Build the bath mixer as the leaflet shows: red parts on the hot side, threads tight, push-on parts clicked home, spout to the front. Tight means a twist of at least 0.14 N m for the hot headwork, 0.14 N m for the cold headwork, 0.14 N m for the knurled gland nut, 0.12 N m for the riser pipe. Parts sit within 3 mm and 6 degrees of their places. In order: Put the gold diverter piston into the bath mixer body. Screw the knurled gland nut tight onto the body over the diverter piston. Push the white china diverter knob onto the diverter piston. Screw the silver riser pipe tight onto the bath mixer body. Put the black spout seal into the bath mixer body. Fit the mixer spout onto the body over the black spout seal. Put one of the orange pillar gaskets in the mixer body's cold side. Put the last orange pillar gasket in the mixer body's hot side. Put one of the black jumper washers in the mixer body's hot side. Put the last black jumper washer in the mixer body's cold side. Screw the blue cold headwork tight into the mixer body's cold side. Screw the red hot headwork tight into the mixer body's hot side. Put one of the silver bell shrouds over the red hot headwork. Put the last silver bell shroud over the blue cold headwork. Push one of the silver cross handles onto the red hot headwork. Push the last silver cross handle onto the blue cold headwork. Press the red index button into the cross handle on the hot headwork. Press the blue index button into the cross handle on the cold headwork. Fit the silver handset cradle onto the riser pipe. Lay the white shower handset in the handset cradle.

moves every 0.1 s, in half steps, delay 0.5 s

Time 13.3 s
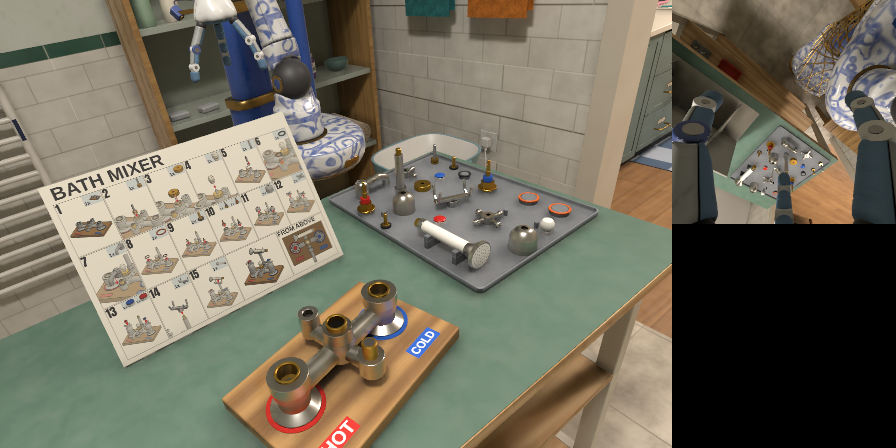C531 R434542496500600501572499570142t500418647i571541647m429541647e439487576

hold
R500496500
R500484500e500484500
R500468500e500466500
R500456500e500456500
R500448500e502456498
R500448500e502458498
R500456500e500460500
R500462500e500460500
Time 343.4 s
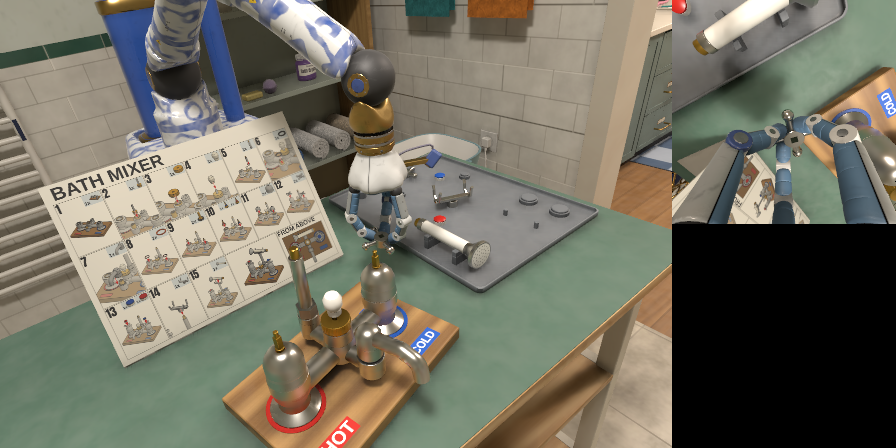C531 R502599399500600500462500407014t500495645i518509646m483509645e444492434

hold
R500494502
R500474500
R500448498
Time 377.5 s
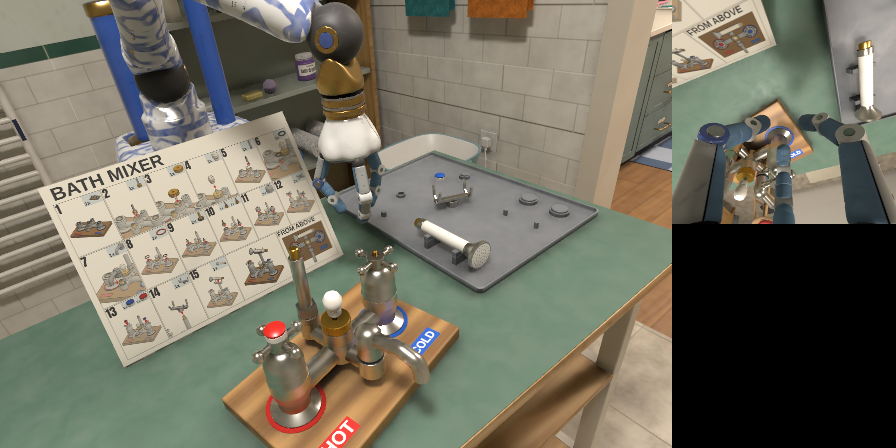C531 R497583398500600500596500473038t500474646i524514647m476513647e426490426

hold
hold
hold
R513506524500498500500
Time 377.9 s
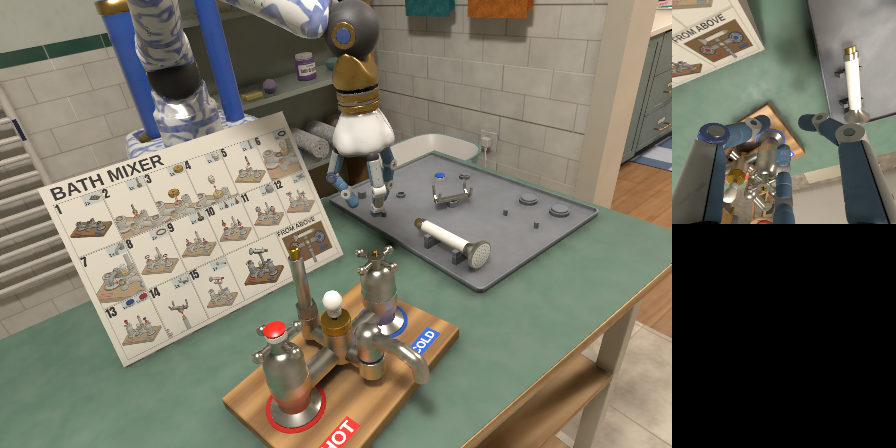C531 R500583400500600500596500473038t500474646i524514647m476513647e431490429

R527514552500494500500
R541522577500490500500
R548528594500490500500
R553530606500488500500
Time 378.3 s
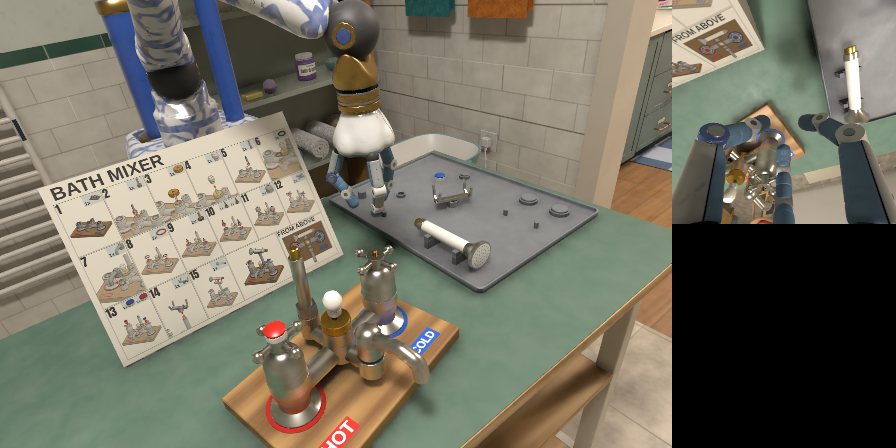C531 R501583400500600500596500473038t500474646i524514647m476513647e431490429

R555530609500488500500e550510522
R555530607502488500500
R555530605502488500500
R553530606500488500500
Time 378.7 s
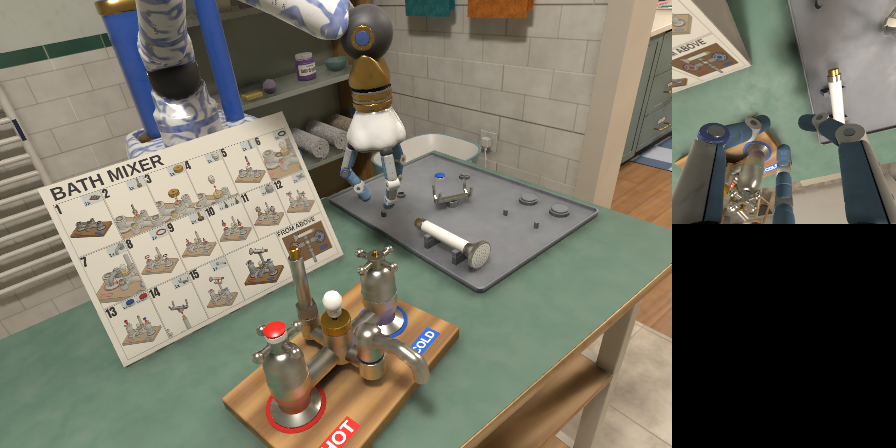C531 R507587413500600500597500478038t500474646i524514647m476513647e435489432

R553530607500488498500
R555530607502488498500
R555530607502488500500
R555530607500488500500e560540545
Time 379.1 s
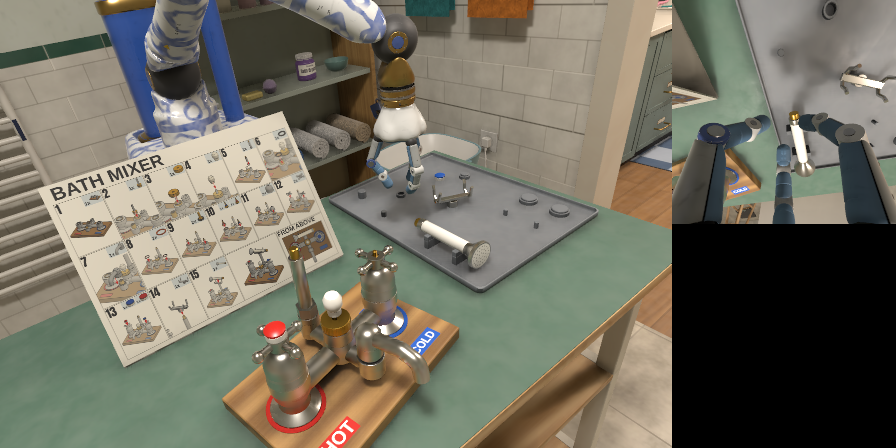C531 R519594436500600500599500486038t500474646i524514647m476513647e447491437

R555530607500488498500
R552532602502488498500
R546536593502490498500
R532536567500492498500
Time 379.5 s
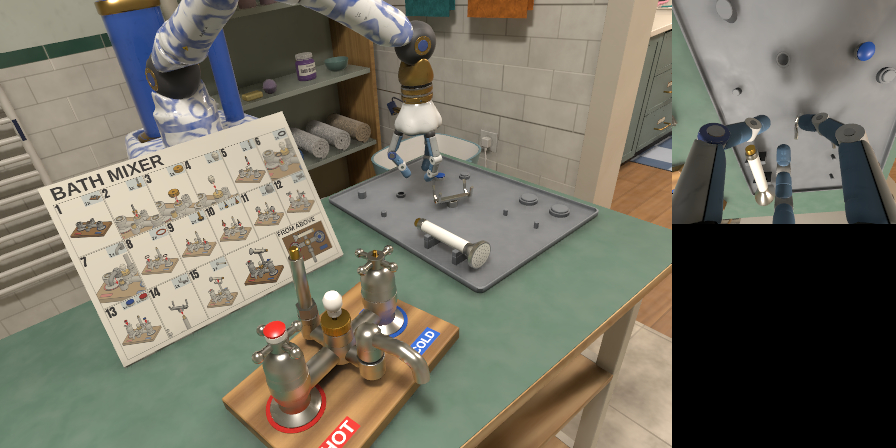C531 R531601459500600500600500495038t500474646i524514647m476513647e460496446

R521532541
R510518518
hold
R500500500500498500500
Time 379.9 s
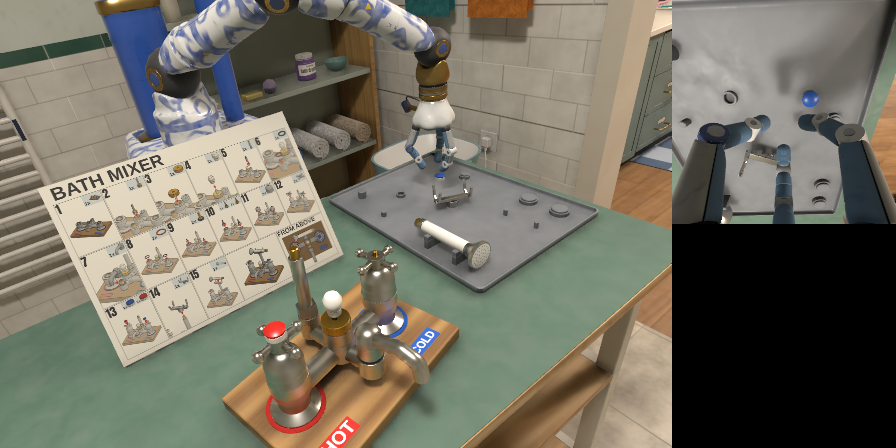C531 R543608481499600500600501504038t500474646i524514647m476513647e474505457

R500500498
hold
R500502498
R500514500
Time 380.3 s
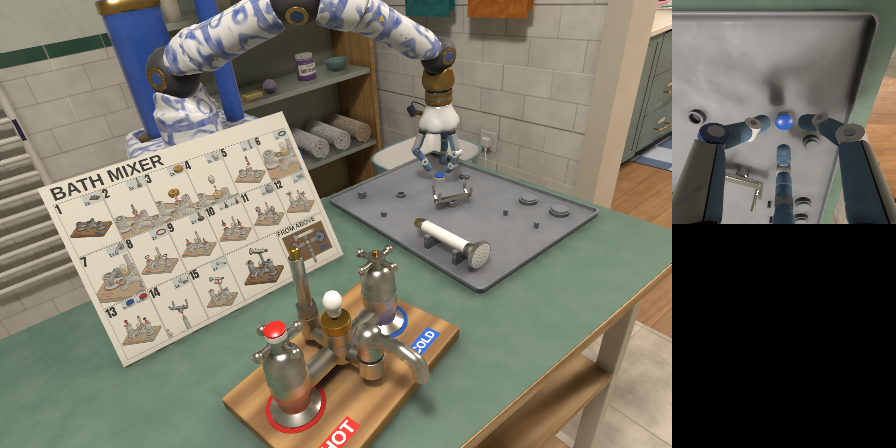C531 R547613489500600500600500507038t500474646i524514647m476513647e480512464

R500528500502500500500
R502530500
R502524498
R500512500
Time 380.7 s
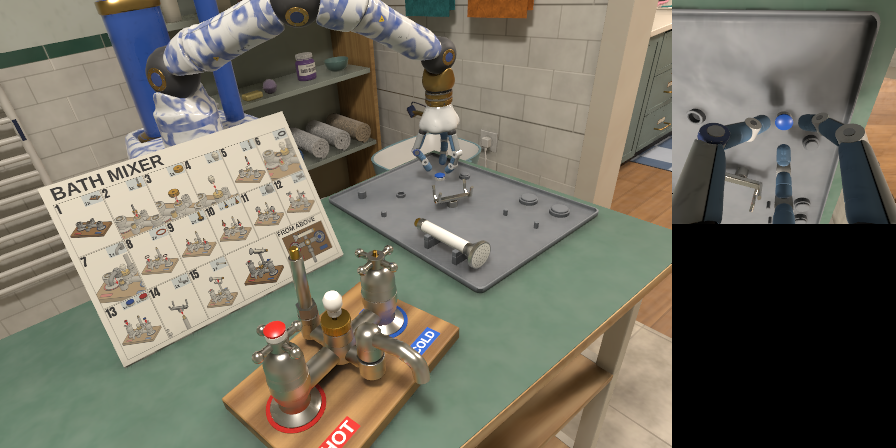C531 R547613489500600500600500508038t500474646i524514647m476513647e480512464

hold
Rm501500500
Rt500502501i498498500m503499500
Rt500504501i496497500m505498500
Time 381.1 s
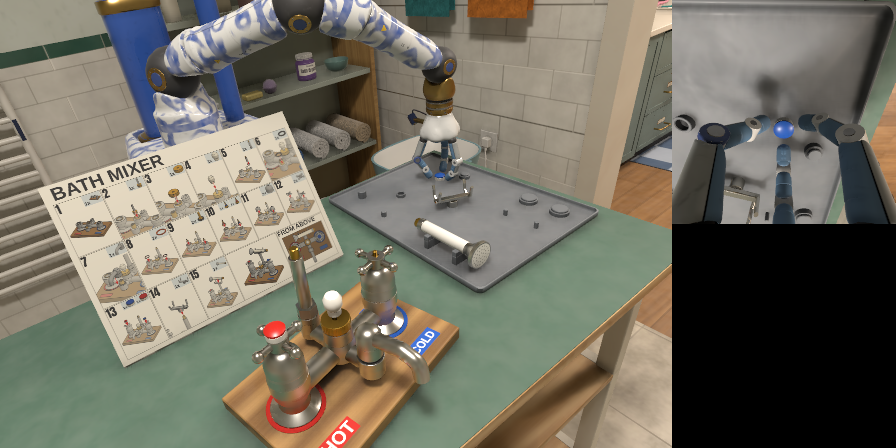C531 R547619489500600501600500508038t500474646i524514647m476513647e481515464

Rt500504500
Rt500506500i496498500m505497500
Rt500506500i495498500m505497500
Ri496498500m505497500
Rt500505500i496497500m505497500
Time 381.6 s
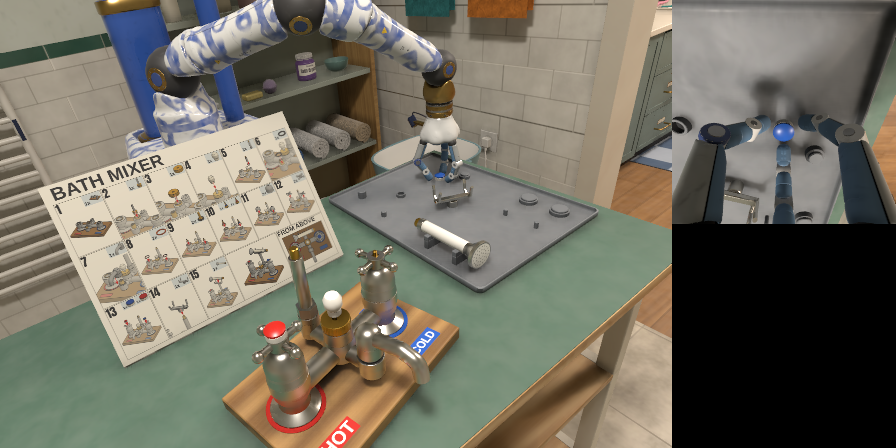C531 R547620489500600500600500508036t500474647i523513647m477513647e481516464

R500500500t500502499i498499499m502499499
Rt500505498i494497497m506497497
R498500500t500507496i491495495m509495495
R500498500
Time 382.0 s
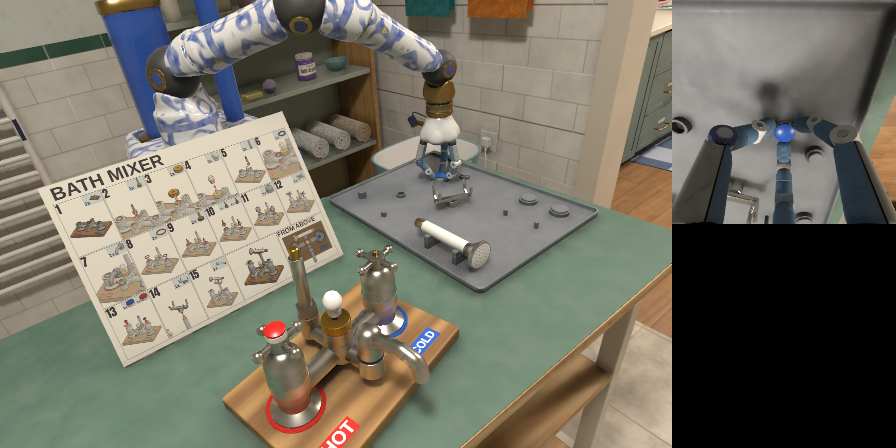C531 R547620489500600500600500508024t500481647i518511647m483510647e481516464

R500492500
R500486500
R500474500
R498466500
R498474500
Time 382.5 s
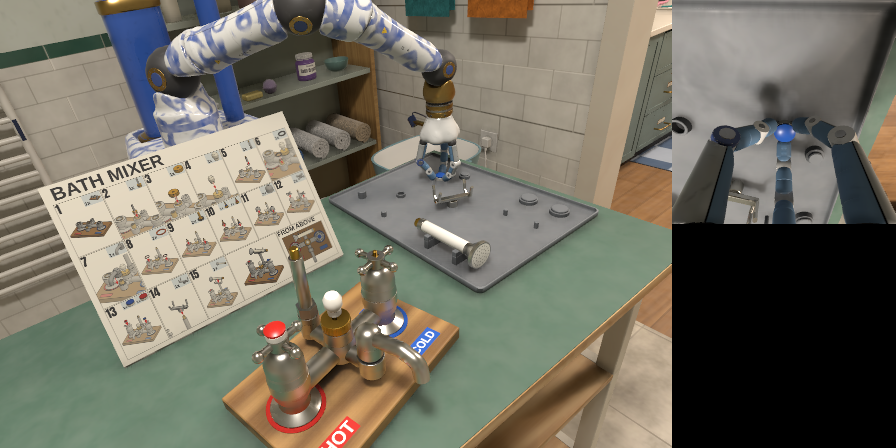C531 R547620489500600500600500508021t500483647i517510646m484509647e481516464

R500490500
hold
hold
hold
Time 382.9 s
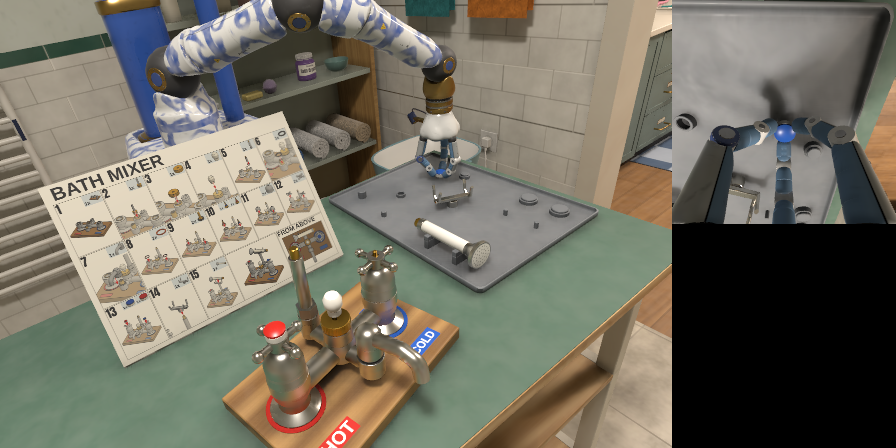C531 R547616489500600500600500508021t500483646i516510646m484509647e481514464

hold
R500500500
R500500502
hold
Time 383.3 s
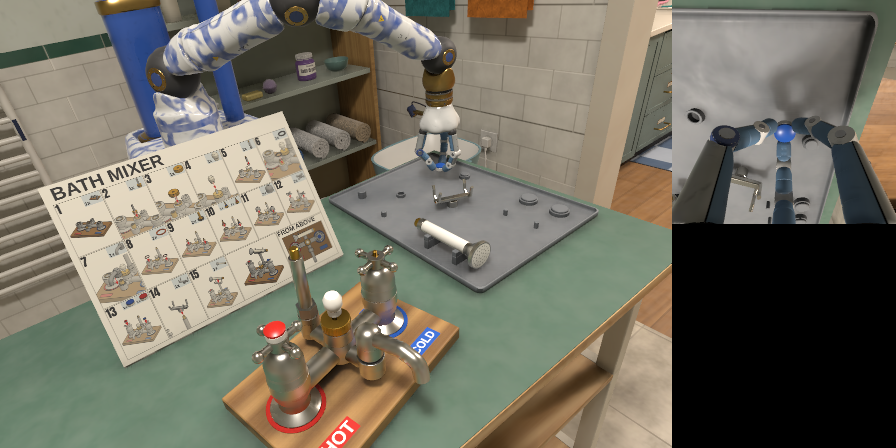C531 R547613489500600501600500508021t500483646i516510646m484509647e480512464

R500500500
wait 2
R492482481500498500500e490492482
R483466459500494500500
R473460430500488500500
R465462411500484500500
R460464398500484500500
R460466396498484500500
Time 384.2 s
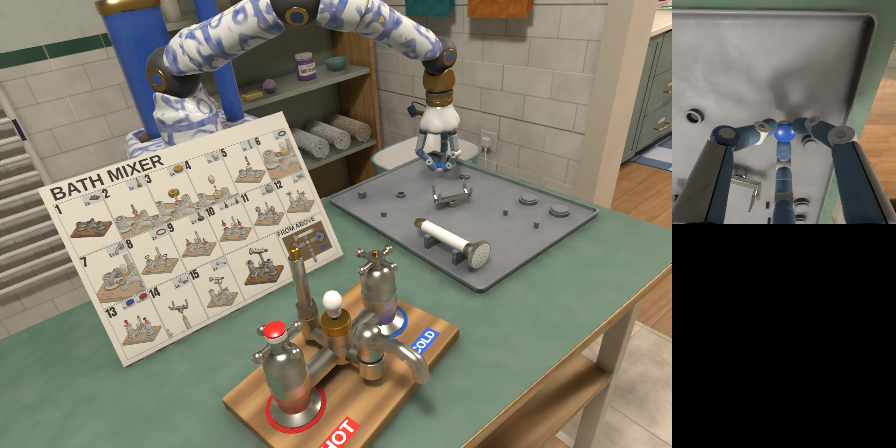C531 R547613489500600501600500508021t500483646i516510646m484509647e480512464

R460466396498482500500e445478442
R458468394500482500500
R457468392500482500500
R460470396498484500500
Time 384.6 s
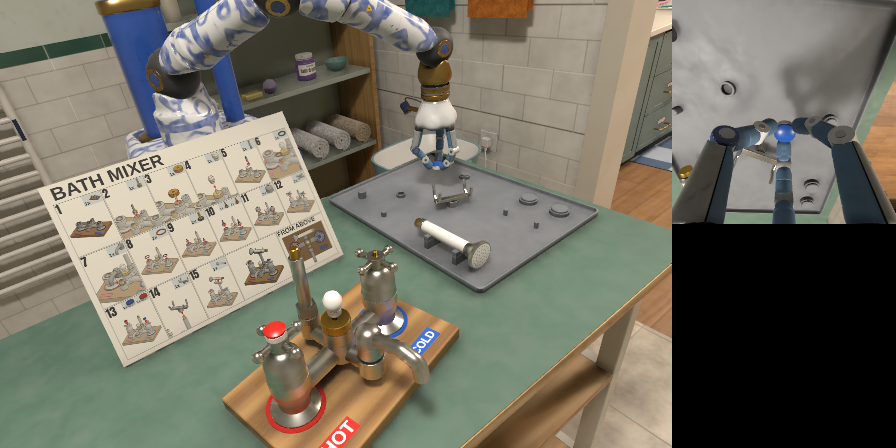C531 R542606475500600500599500516021t500483646i516510646m484509647e472506454

R460470398498484500500
R460468396498484502500
R460468396498482500500
R460470396498482500500e452504465
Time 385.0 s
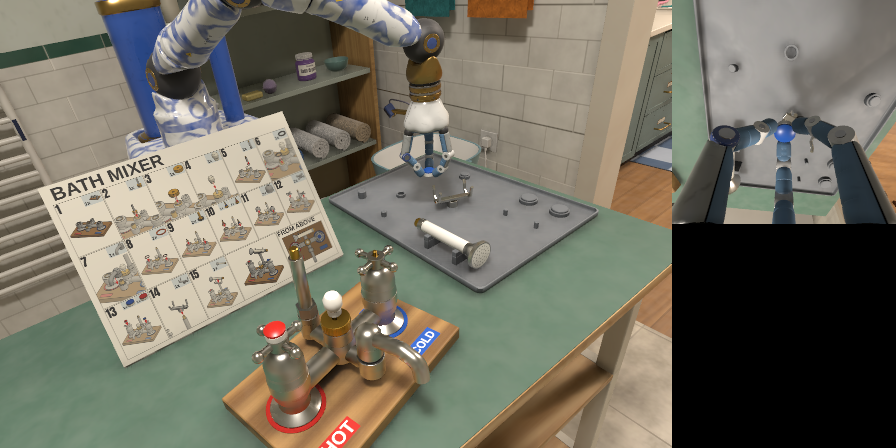C531 R533598452501600500596499528021t500483646i516510646m484509647e460500442

R458470396498484500500
R460468394500484500500
R460468396498484500500
R460468394498482500500
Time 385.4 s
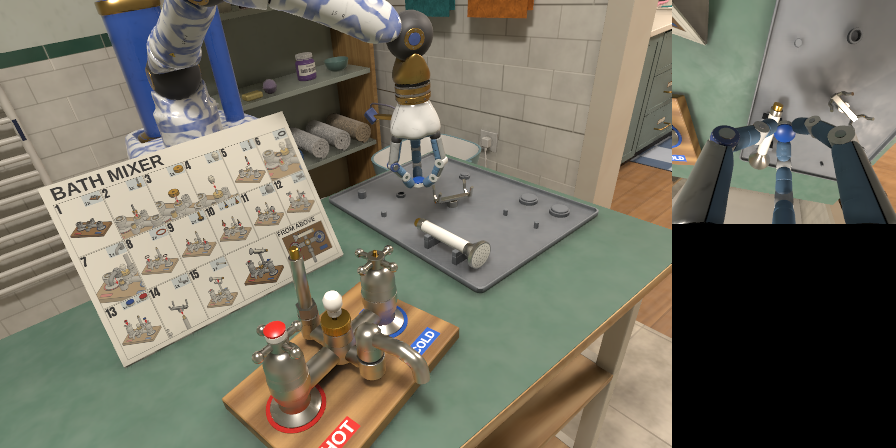C531 R524592430501600500591499541021t500483646i516510646m484509647e448497433

R458470394498482500500
R458472396498484500500
R460474398498484500500
R461480402498484500500e498538480
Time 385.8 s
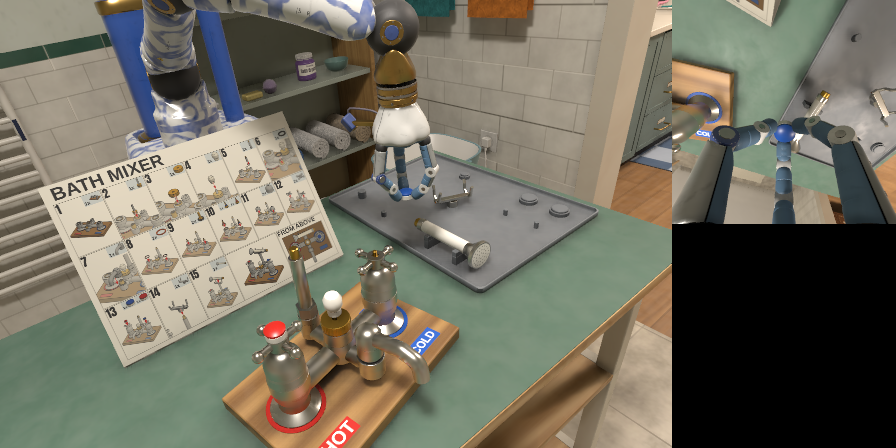C531 R515585407502600500585498552021t500483646i516509646m484509647e439498426

R473502428498488500500
R486522460498494500500
R495518485
R499506496
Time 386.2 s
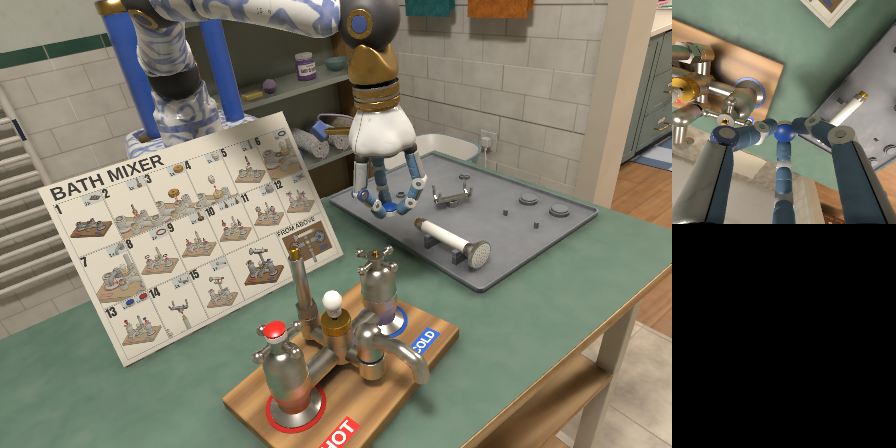C531 R506578385502600500578498563021t500483646i516509646m484509647e434502422

hold
R500500502498500500500
hold
hold
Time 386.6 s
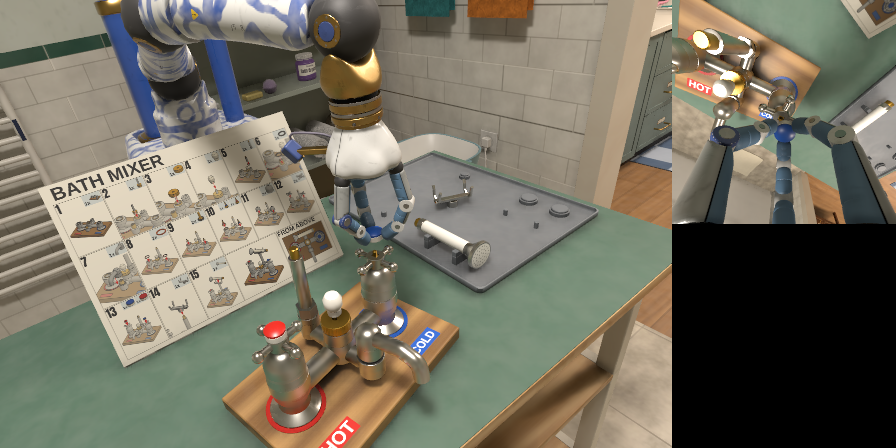C531 R500578369502600500572498569021t500483646i516509646m484509647e434510418

R502504500500500498500i492497497m509495496
R502508498
R500510498
R500512500
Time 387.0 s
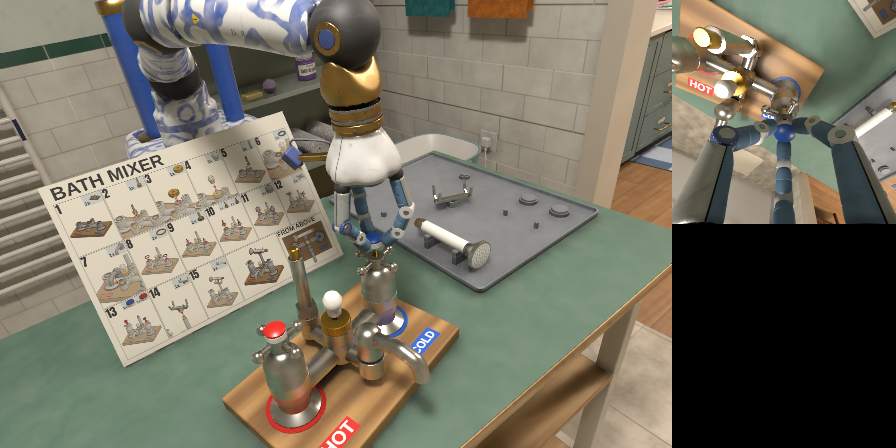C531 R499579368502600499572499570021t500483646i516509646m484509647e434510418

R500516500
R500516500
R500512500
R500512500502498500500t500505498m509495495
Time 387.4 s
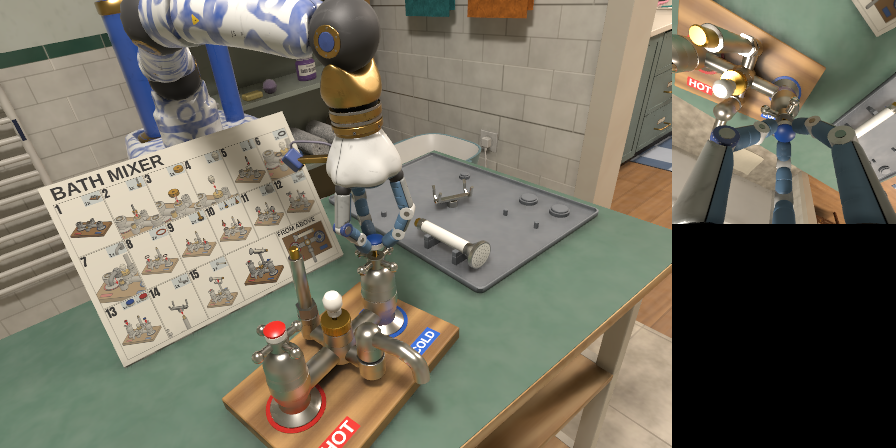C531 R500580368503600499572499570021t500483646i516510646m484509647e434510418

R500510500
R500510500
hold
hold
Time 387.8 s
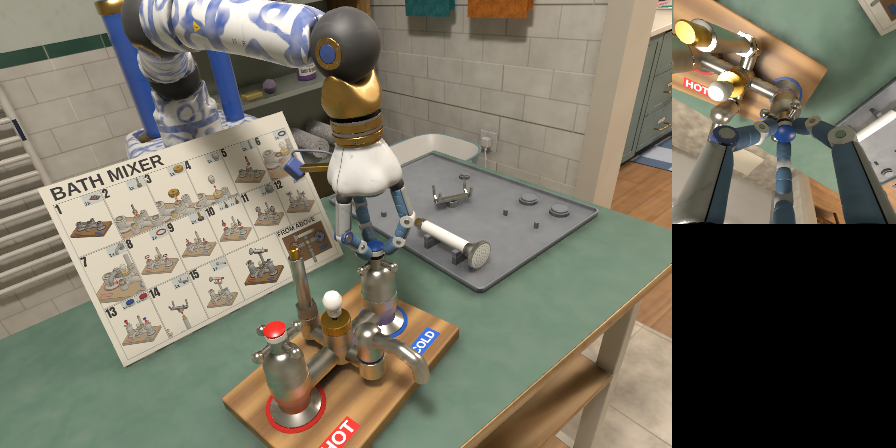C531 R500583368503600499572499570020t500483646i516510646m484509647e433511417

hold
R502502500
R502496502
R500496502
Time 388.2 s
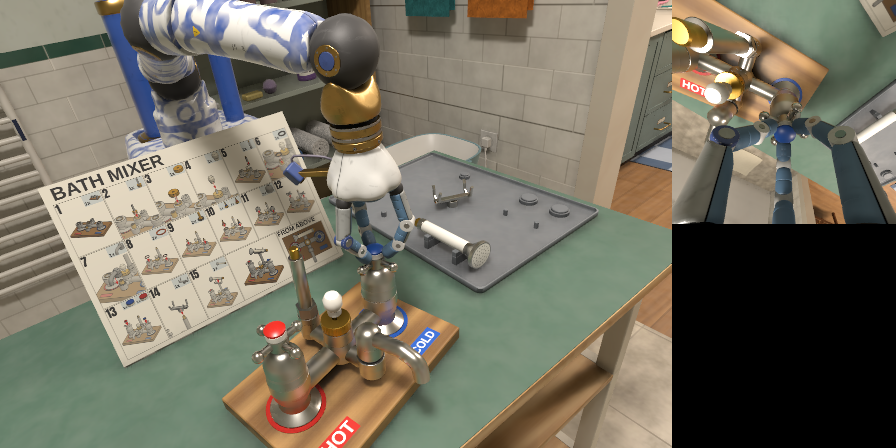C531 R499584368503600499571498570020t500483646i516510646m484509646e433512417

R500496500
Ri492495496m509497497
hold
hold
Rt500503499i496498498m504498498
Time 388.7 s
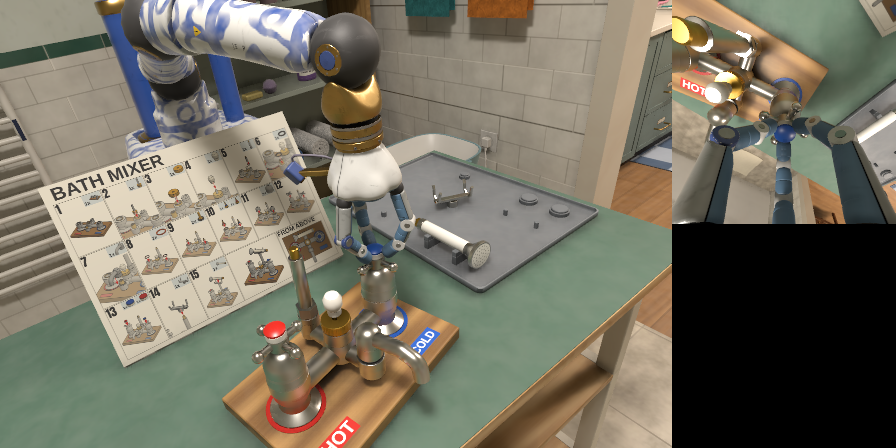C531 R500584368503600499571498570021t500483646i517510646m484509646e433511417

Rt500501500i500501500m500500499
Rt500499500i501501500m499500500
Rt500498500i501501500m498501500
Rt500498500i502501500m498501500
Rt500497500i502501500m498502500
Rt500493500i505503500m495503500
Ri504502500m495503500
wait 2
R503490505500504500500t500496500i504502500m496502500
R507474515500510500500t500493500i506504500m493504500
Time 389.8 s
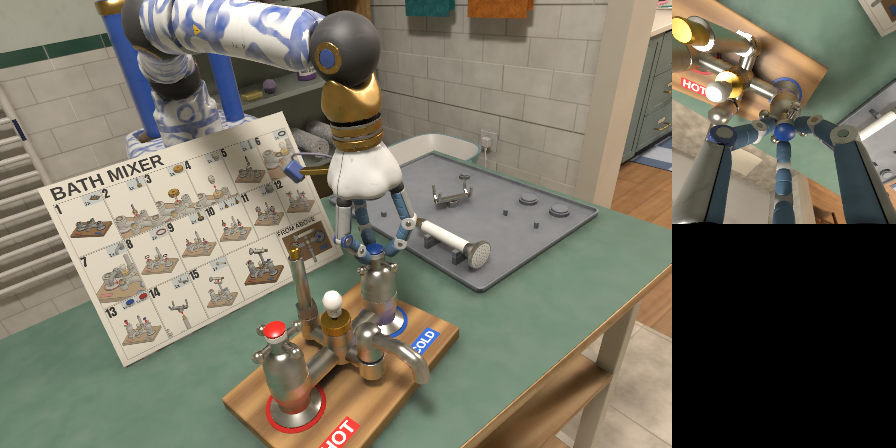C531 R500583368503600499571498570027t500480647i519511647m482510646e434511417

R516472527502520500500
R525482540504532499500i504502500
R534498554504542501500
R539508568505552503500t500499500e519486514
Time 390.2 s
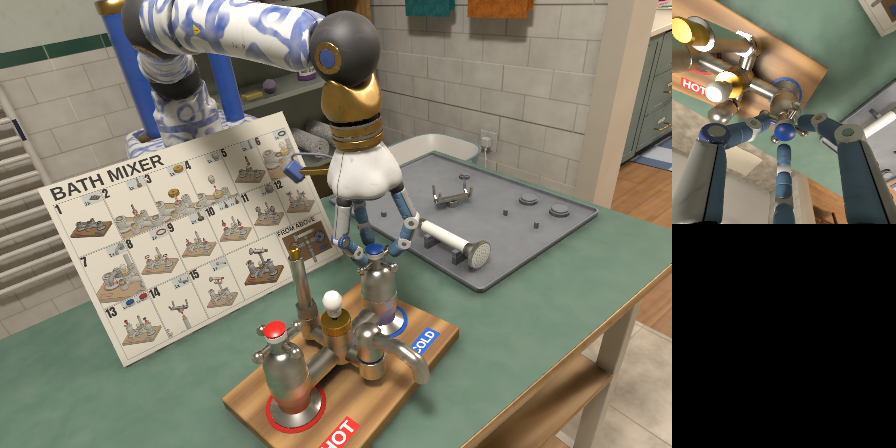C531 R500583368503600499571498570037t500473647i523513647m477513646e433511417

R542514575507558503500
R546518576506558501500
R546520576505558503500
R545520577505558503500
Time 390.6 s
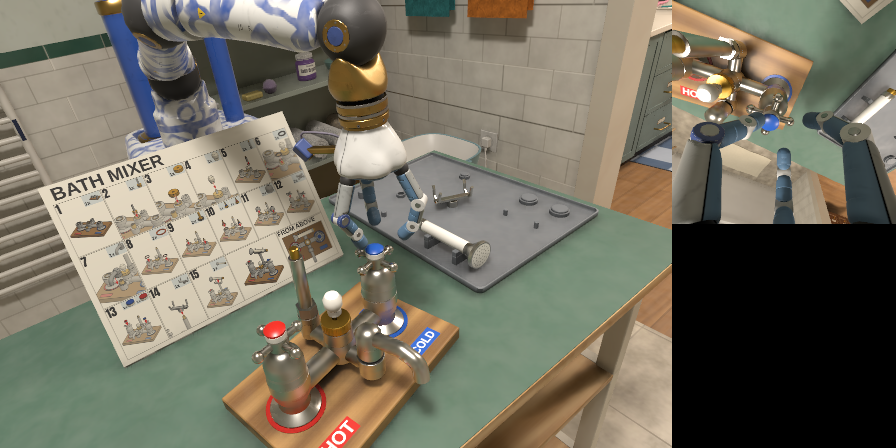C531 R503579374503600500581497559051t500467647i528517647m471517646e435507420

R545520577507560503500
R545520577507560503500
R545520577505558505500
R545520577505558505500e538506527
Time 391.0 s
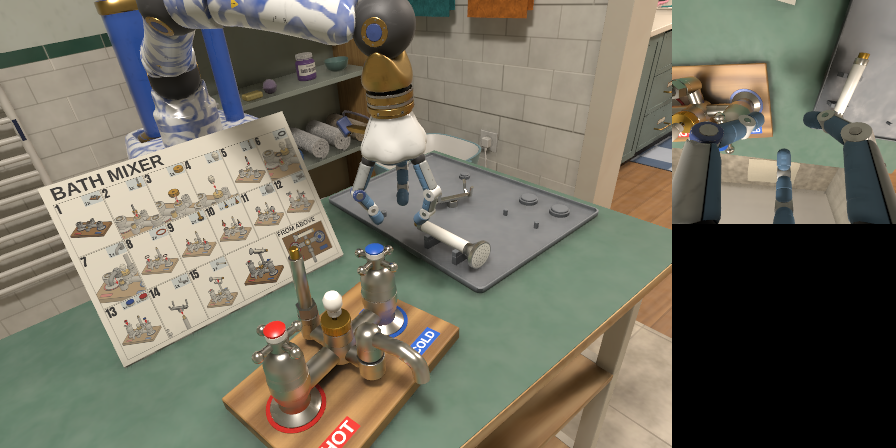C531 R512582389502600502598498521052t500466647i529517647m470517646e440504423

R544520575505558503500e538508527
R544520575503558505500e541508532
R546518576503558505500
R545520577503558505500
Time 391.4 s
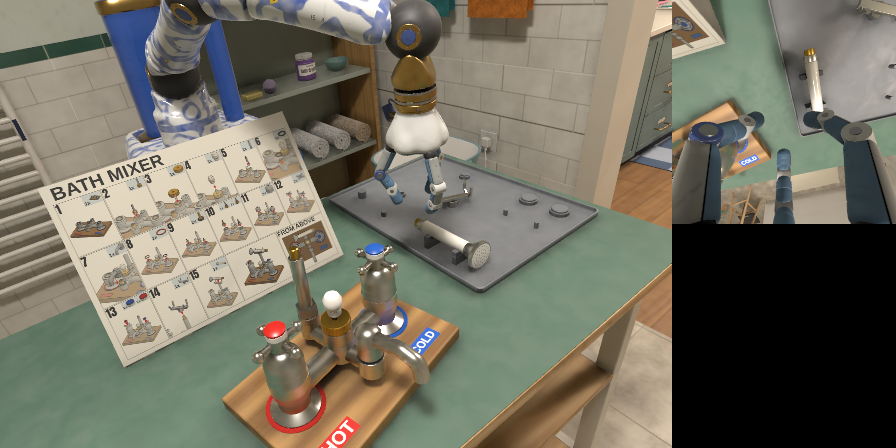C531 R522586406501600506597501477052t500466647i529517647m470517646e448503429

R545522577503560505500
R542526575504558507500
R539528570503552505500
R533530561503544504500
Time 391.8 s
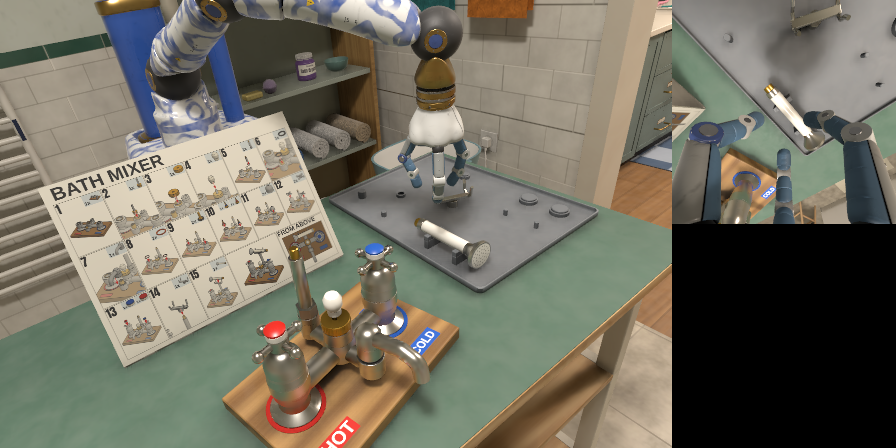C531 R532591422499600508578506438052t500466647i529517647m470517646e457504436

R524534548503534504500
R515538532500520502500
R506532517500508500500
R502514508
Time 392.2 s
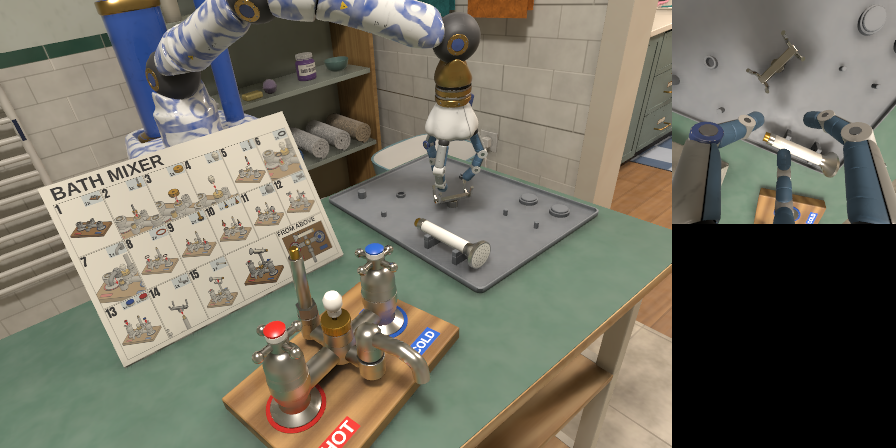C531 R542596439498599511543511410052t500466647i529517647m470517646e467507445

R500502502500500500500
hold
hold
R496516503
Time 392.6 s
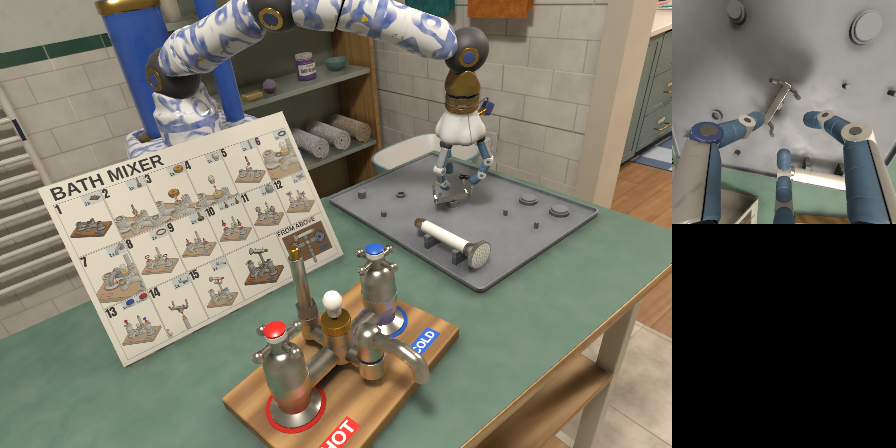C531 R547604449497599513519513403052t500466647i529517647m470517646e473512451

R495532507
R496548509
R498554511e507530494
R498546509500500500500
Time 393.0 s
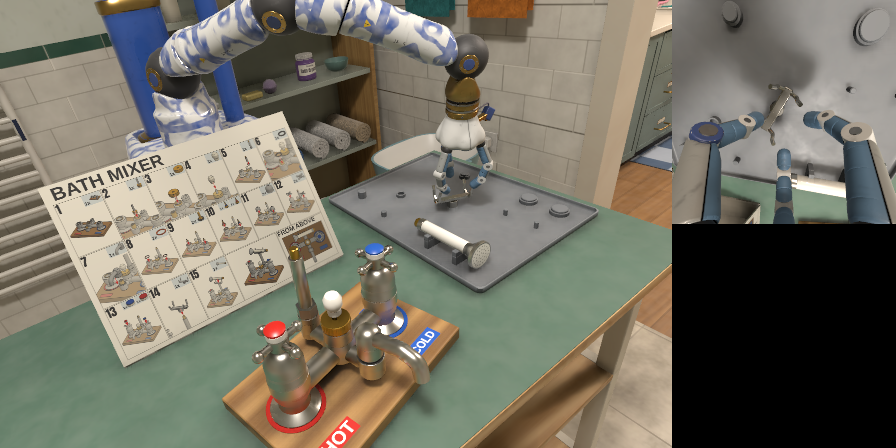C531 R548606450498599513517513402052t500466647i529517647m470517646e474513451

R497528505
R499514504
hold
hold
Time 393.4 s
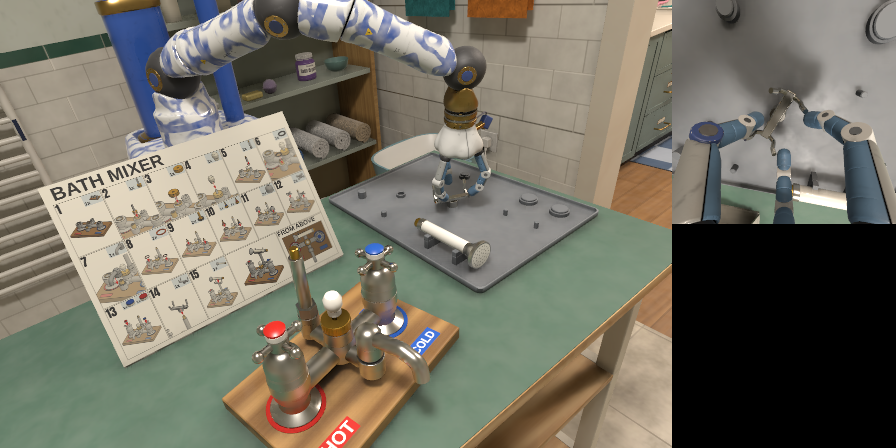C531 R547612452497599513518513402052t500466647i529517647m470517646e475516451

Rt500503500i498498500m502499500
Rt500505500i496497500m504498500
Rt500505500
Rt500505500i496498500m504498500
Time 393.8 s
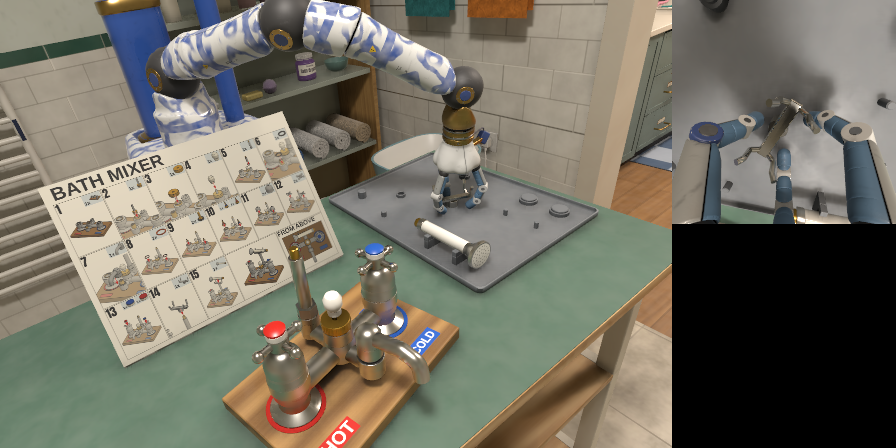C531 R546619453497599513518513402052t500466647i529517647m470517646e476520450

Rt500505500i495498500m504498500
Rt500505500i496498500m504498500
Rt500505500i496498500m504498500
Rt500499500i496497500m504498500
Rt500498500i496497500m504498500
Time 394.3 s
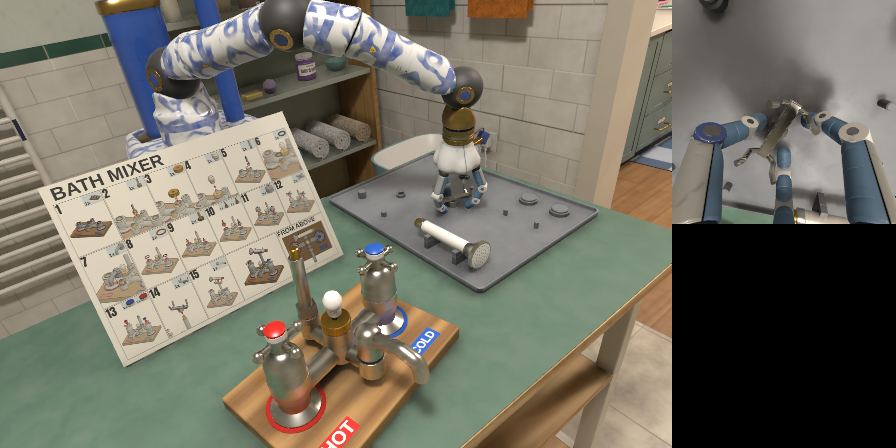C531 R547619453497599513518513402045t500470647i526515647m473516646e476520450

Ri496497500m504498500
Ri495498500m504498500
Ri495498500m504497500
Ri495497500m504497500
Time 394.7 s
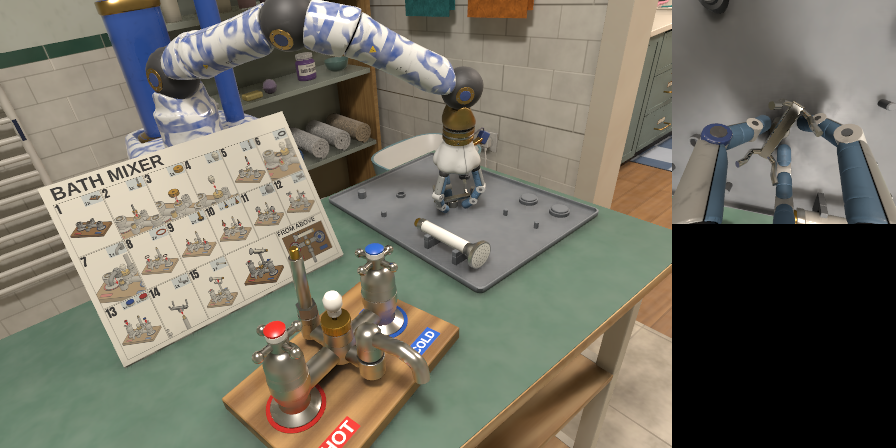C531 R547619453497599513518513402035t500475647i522513647m477513646e476520450

Ri495497500m504497500
Ri495497500m504497500
Ri495497500m504497500
Ri499499499m504498500
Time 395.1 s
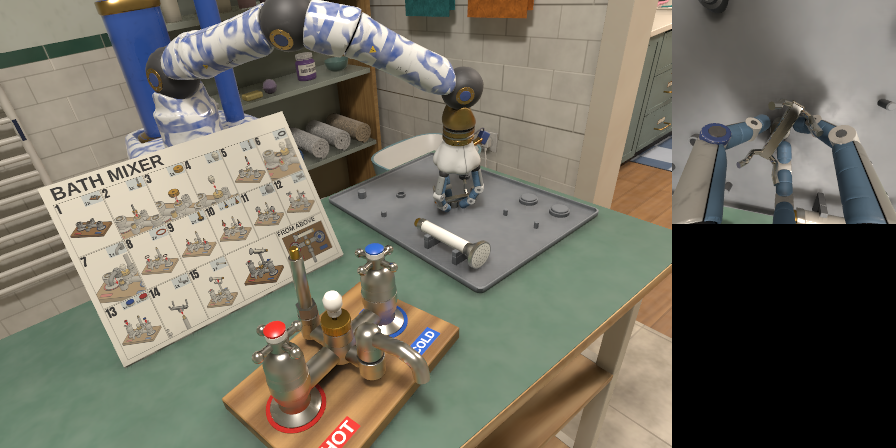C531 R547619453497599513518513402030t500474647i517510647m481511646e476520450

Rm505498500
Rt500502500i498498499m501500500
Rt500508497i490494495m507495495
Rt500514494i483490490m514491490
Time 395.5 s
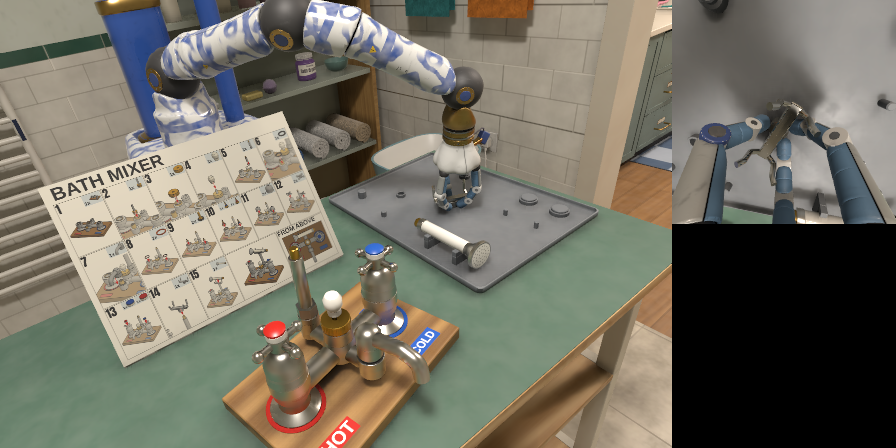C531 R547619453497599513518513402022t500473647i512507647m486508647e476520450

Rt500518492i479488486m519488486
R500496500t500515494i485490490m514490491
R500482500t500512495i489492493m510491493
R500470500i490492493
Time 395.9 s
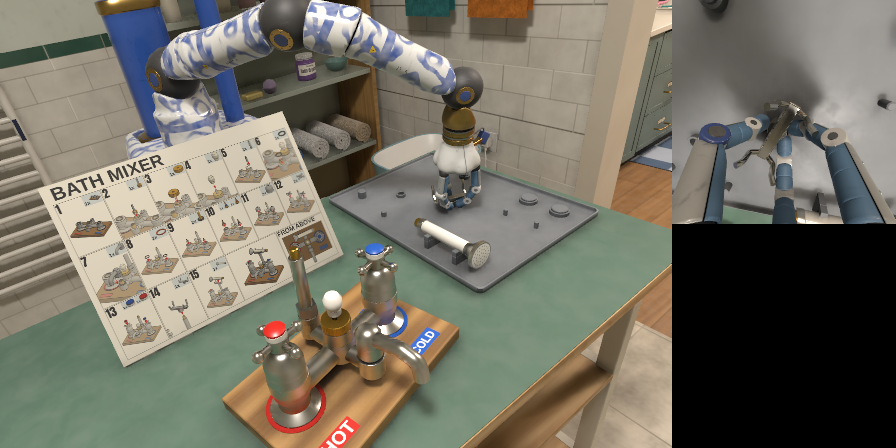C531 R546619453497599513518513402019t500473647i511506647m489507647e476520450

R498466500
R500468500t500513495i489491492m510490493
R500478498t500515494i487489491m512489491
Rt500516493i485488489m514488490
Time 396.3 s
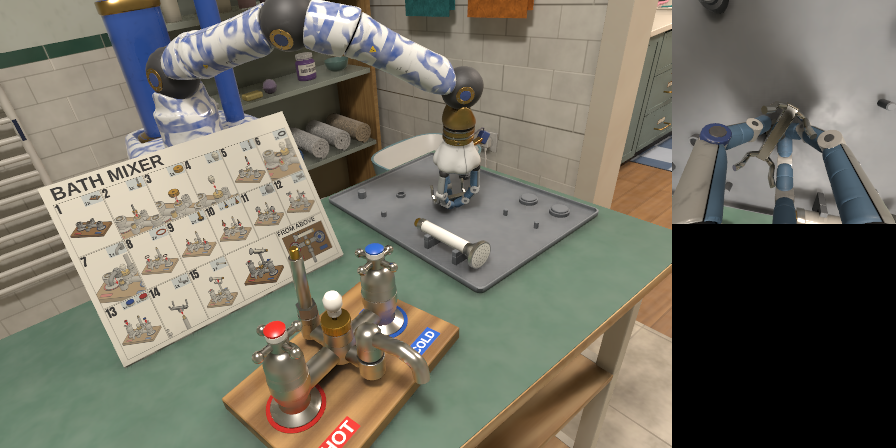C531 R547619453497599513518513402013t500475646i506505645m491506645e476520450

R500498500t500517493m515487489
hold
Rm514487489
hold
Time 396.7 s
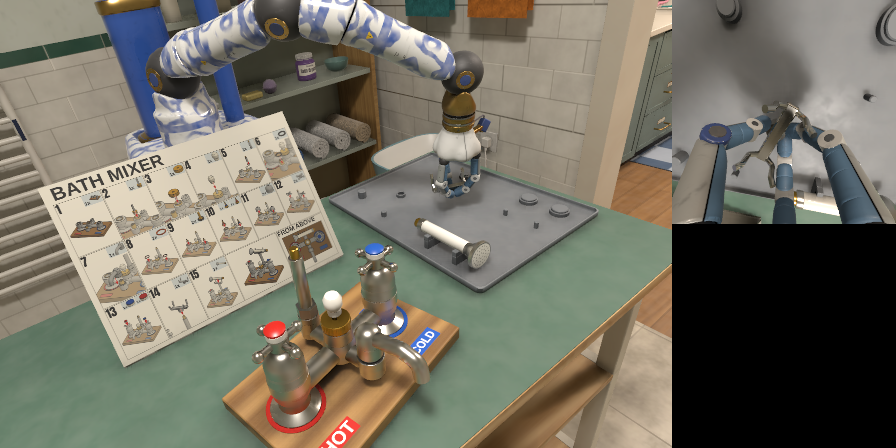C531 R547612453498599513518513402013t500475646i506505645m491506645e475516451

R492494489500496500500
R475482468500494500500
R458470445500490500500i486488489m513486489
R444460426500486500500
R437456415498484500500
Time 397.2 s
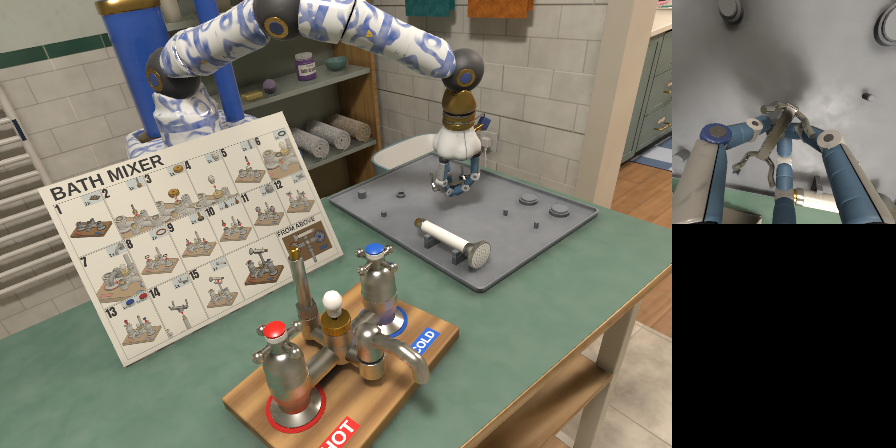C531 R547612453497599513518513402013t500475646i506504645m491506645e475515451

R435454413498484500500e444464456
R435454413498484502500
R435452411498482502500
R433454412500482502500
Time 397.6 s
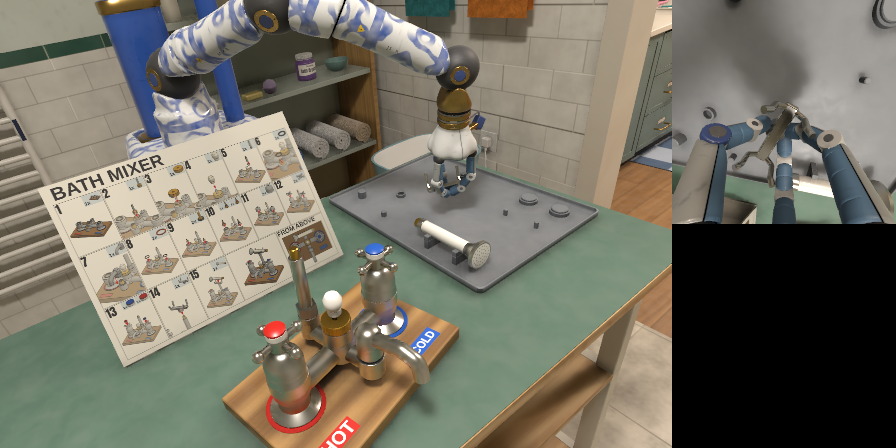C531 R542608447497599512522513403013t500475646i506504645m491505645e471511447

R433454414500484500500i487487490m513485490
R435454413498484500500
R435454413498484502500
R435454413498484502500e454494475
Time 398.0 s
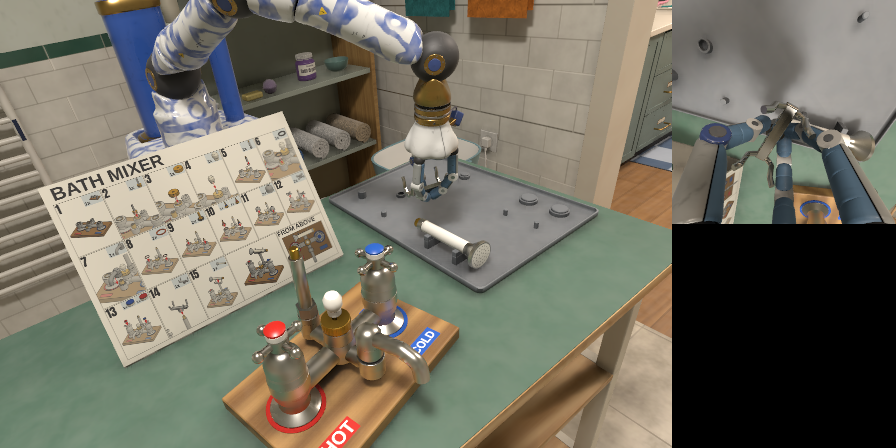C531 R528599428496599511534512407013t500475646i506504645m491505645e458502438

R435454413498484502500
R435454413498484500500
R435456415498484500500
R435454413498482502500t500518492i488488490m512485489
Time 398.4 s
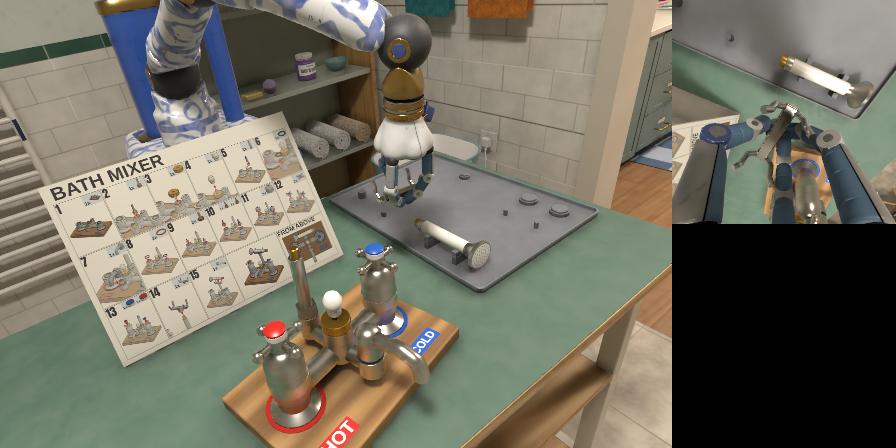C531 R513589409495599510546511412013t500474647i506504645m491505645e447497432

R435454413500482502500
R435458413500484502500
R435462413498484502500
R447480429498486502500i489488491m511485490
